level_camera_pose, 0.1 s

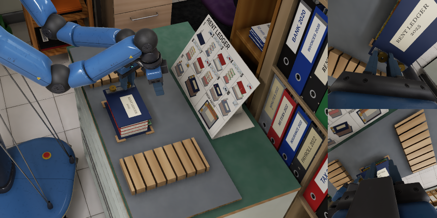R 36 1069 1032, 22 97 3, 9 1 -100, 34. L -85 1191 1165, 0 100 0, -70 0 -71, 26. Base. Camera 1309, 4 75 66, 100 -5 0
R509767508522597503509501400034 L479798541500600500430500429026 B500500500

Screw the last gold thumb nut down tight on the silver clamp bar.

L479798541500600500407500462000
